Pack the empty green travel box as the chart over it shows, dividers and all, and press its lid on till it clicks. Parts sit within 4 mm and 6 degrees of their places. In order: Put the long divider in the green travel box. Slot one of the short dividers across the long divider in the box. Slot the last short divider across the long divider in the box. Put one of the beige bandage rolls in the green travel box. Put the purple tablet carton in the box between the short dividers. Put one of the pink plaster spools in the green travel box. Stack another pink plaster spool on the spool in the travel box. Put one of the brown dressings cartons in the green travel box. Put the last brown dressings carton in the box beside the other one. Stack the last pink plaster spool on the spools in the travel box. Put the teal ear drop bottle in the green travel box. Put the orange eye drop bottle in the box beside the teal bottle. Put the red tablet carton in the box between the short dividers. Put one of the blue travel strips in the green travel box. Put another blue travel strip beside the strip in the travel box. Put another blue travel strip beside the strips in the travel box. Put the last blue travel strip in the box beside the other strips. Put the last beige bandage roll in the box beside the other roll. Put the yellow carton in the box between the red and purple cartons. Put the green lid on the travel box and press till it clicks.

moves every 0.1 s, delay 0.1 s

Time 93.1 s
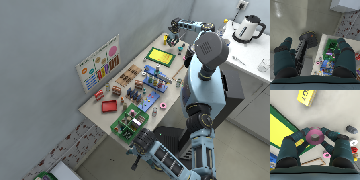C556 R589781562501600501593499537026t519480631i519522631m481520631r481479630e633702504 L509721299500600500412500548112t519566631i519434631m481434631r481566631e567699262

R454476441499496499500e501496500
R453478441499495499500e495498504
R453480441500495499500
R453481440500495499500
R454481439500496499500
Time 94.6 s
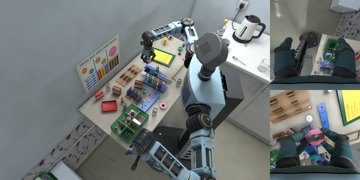C556 R528754485508600506584491554026t519480631i519522631m481520631r481479630e593700515 L509721299500600500412500548112t519566631i519434631m481434631r481566631e567700262

R468493430500496499500e427496478
R471498428500495499500e429495470
R474502427501494499500
R477506427501493499500
R480510426501493499500
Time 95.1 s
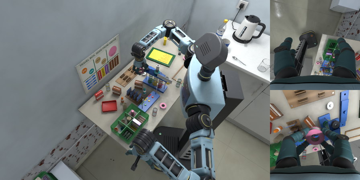C556 R513752454510599508579488559026t519480631i519522631m481520631r481479630e560699506 L509721299500600500412500548112t519566631i519434631m481434631r481566631e567700262

R483515426501493498500
R485519426501492498500
R487522427501492498500
R488524427501491499500
R489526429501491499500
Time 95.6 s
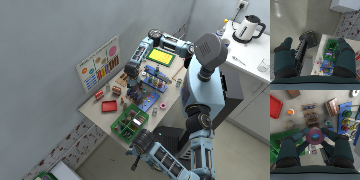C556 R504758422513598512572482568026t519480631i519522631m481520631r481479630e536702482 L509721299500600500412500548112t519566631i519434631m481434631r481566631e567700262

R490527432501492499500
R492526445501493500500
R495524460501495500500
R497519478500497501500
R499514491
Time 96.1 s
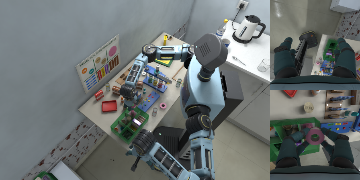C556 R499770395514598517563478575026t519480631i519522631m481520631r481479630e527707454 L509721298500600501412500548112t519566631i519434631m481434631r481566631e567700262

R500508499
R501504502
hold
hold
hold
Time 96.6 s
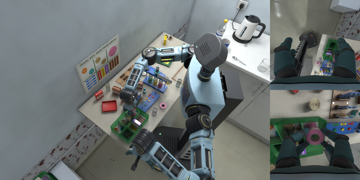C556 R499774393513598516562479576026t519480631i519522631m481520631r481479630e527709451 L509721299500600501412500548112t519566631i519434631m481434631r481566631e567700262

R501500501
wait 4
R502499502
hold
hold
hold
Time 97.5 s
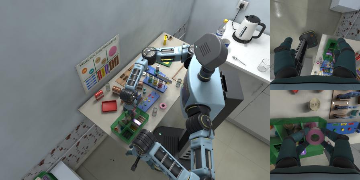C556 R499774393513598516562479575026t519480631i519522631m481520631r481479630e527709451 L509721299500600501412500548112t519566631i519434631m481434631r481566631e567700262

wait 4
R502506501
R503513500
R503518500
R503518500
R502512500
